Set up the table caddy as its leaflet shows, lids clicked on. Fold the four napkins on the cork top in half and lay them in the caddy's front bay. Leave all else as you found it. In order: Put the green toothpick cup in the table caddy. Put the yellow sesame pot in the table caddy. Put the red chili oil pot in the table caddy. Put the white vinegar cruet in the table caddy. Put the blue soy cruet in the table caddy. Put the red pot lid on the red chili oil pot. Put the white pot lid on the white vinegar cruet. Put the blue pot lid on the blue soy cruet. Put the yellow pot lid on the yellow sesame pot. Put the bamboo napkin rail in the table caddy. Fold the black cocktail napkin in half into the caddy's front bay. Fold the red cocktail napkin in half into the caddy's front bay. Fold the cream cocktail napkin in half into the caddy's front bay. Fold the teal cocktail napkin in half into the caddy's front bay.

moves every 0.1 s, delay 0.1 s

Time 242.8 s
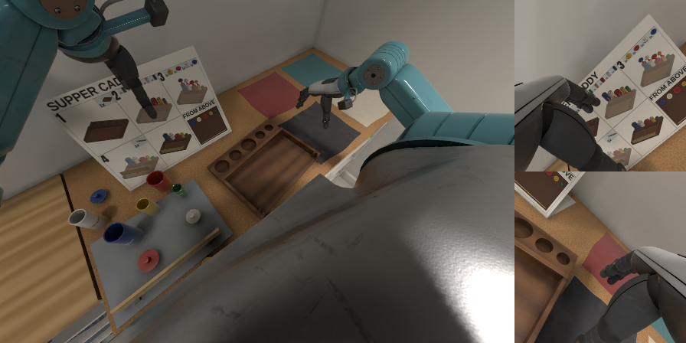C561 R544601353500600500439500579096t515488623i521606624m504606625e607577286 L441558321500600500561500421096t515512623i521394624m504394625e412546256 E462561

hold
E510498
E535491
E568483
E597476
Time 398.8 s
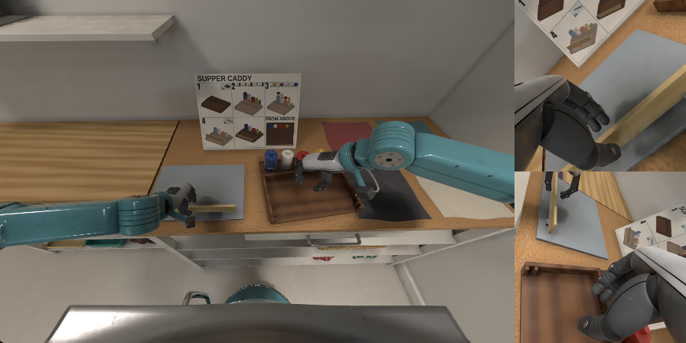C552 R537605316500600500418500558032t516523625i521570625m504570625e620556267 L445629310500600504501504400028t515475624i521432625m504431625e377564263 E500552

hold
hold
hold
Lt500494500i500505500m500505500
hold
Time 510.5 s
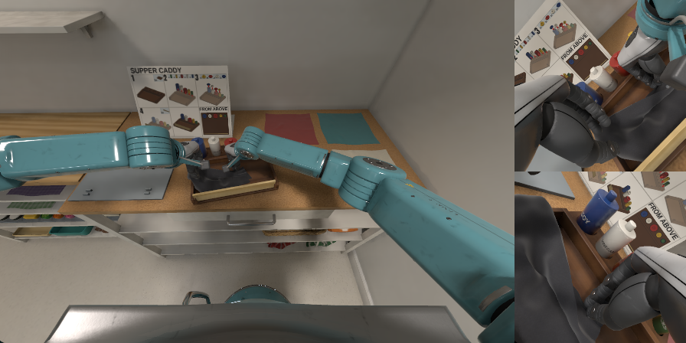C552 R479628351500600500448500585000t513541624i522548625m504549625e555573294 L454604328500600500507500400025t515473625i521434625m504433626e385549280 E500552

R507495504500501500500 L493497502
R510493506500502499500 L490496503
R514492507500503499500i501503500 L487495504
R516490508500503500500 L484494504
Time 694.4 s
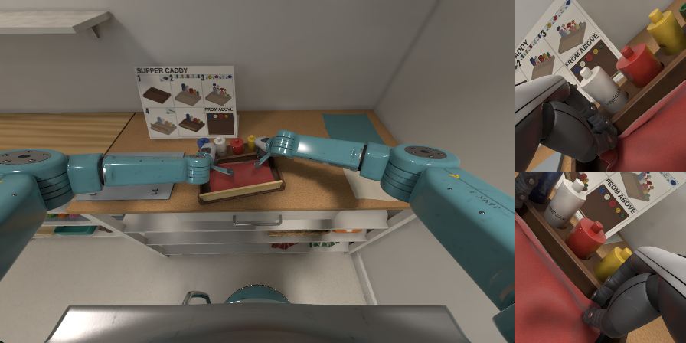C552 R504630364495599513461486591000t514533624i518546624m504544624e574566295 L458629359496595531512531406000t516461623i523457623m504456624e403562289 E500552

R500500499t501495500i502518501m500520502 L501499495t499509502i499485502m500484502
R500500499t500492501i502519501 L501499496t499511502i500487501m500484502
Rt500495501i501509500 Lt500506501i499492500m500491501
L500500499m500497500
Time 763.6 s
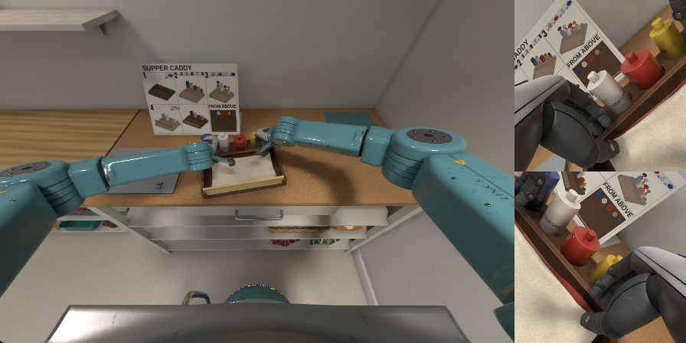C552 R505624369496599510462489592021t515529625i521565626m504565625e572558299 L460624361498597525511525404019t515470624i521436625m504436625e403567288 E500552

R500493500 L500494499498500500500
L500497500
R500499500
hold
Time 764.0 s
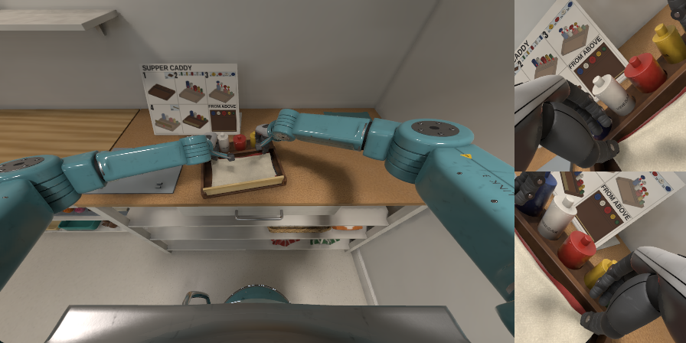C552 R505620369497600508462491592021t515529625i521565626m504565625e572555299 L460620361497597522511522403019t515470624i521436625m504436625e402565288 E500552

hold
R504499501t500495500i500505500m500505500 L500497500t500506500i500494500m500493500
R508498501500502500500t500489500i500511500m500511500 L501494500499501500500t500512500i500488500m500488500
R513497501499504500500t500484500i500516500m500515500 L501490499498502500500t500514500i500487500m500486500
R518497502498505499500t500482500i500517500m500517500 L502486498497502499500m500491500
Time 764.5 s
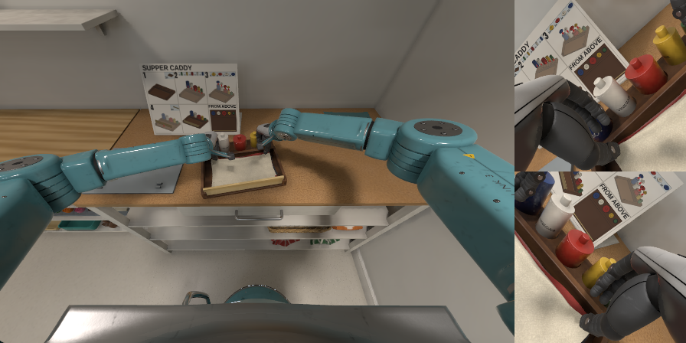C552 R507620369497600508463491592030t515525625i521569626m504570625e573555299 L460619361497598522511522403030t515475624i521431625m504430625e402564288 E500552

R523496503498506499500t500482500i500518500m500517500 L503481499497502499500
R529496504498508499500t500482500i500518500m500518500 L503478500496503500500e498484504
R533497504498509500500t500482499i500516499m500518500 L505478502495505500500e500482505
R535499504498510500500t500485498i500511499m500515500 L506479504494506500500
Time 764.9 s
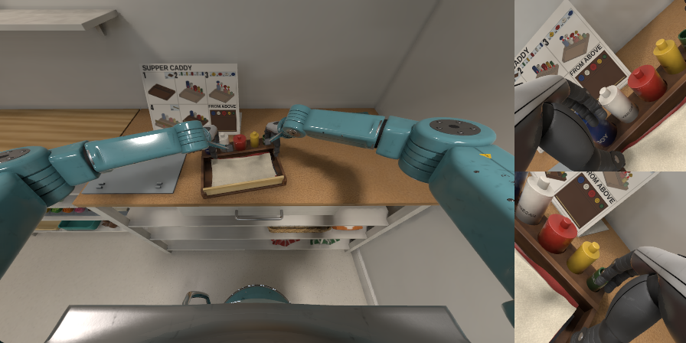C552 R517618370499600506471494596074t515503625i521592626m504591625e578554298 L461612360499598517507517402048t515485624i521422625m504422625e401560289 E500552

R536501505498510499500i500508498 L506482507494508500500
R536502506498510499500 L506486510494509500500
R533502505499509500500e514497496 L506490511494508500500
R529502504499508500500 L506492510495507500500
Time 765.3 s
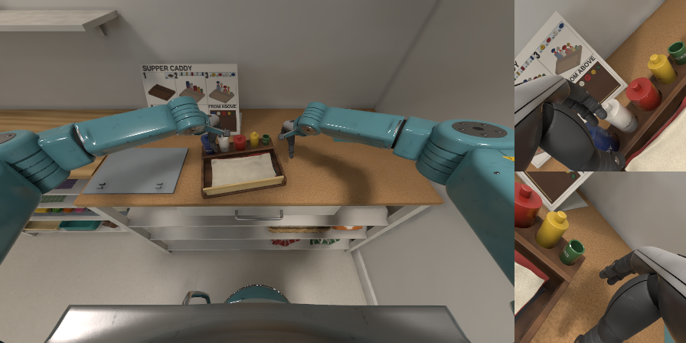C552 R532619372500600503486497599096t515488623i521603625m504606626e585554296 L464605363500600509496509400048t515485624i521422625m504422625e402554292 E500552

R524501504499506500500 L505493509496506500500
R519501503499505500500 L504494507497505500500
R513501502 L503497505498503500500
R508500501500502499500 L501498503499502500500
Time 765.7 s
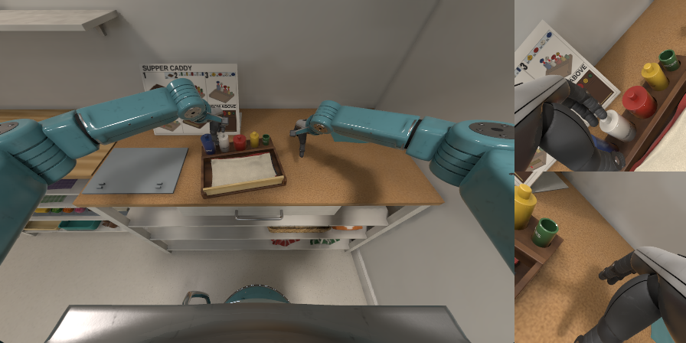C552 R542619374499600502495498600096t515488623i521601626m504606625e590553294 L466602366500600502487502401048t515485624i521422625m504422625e406552294 E500552

L500499502499501500500
R501500500
hold
hold
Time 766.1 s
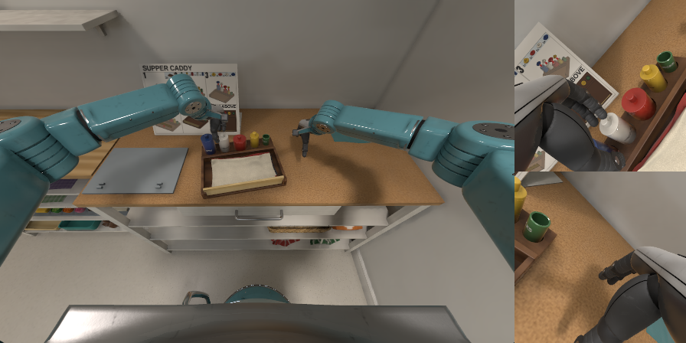C552 R545619374500600502497498600096t515488623i521601626m504606625e590553294 L466601367500600500485500401048t515485624i521422625m504422625e407551295 E500552

B502498500
B509493499
B517486499
B526478499
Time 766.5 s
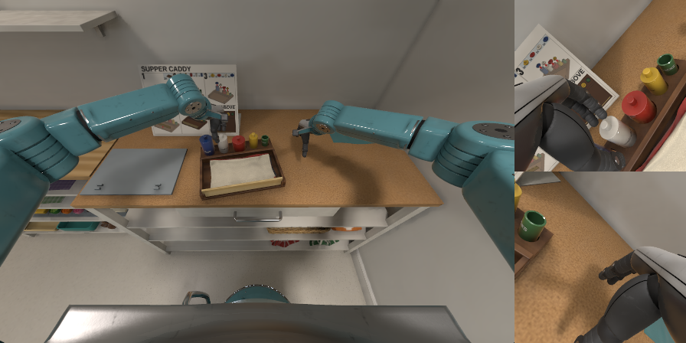C552 R545619374500600502497498600096t515488623i521601626m504606625e591553294 L466601367500600501485501401048t515485624i521422625m504422625e407551295 E500552

B534472499
B540467498
B544463498
B547460498
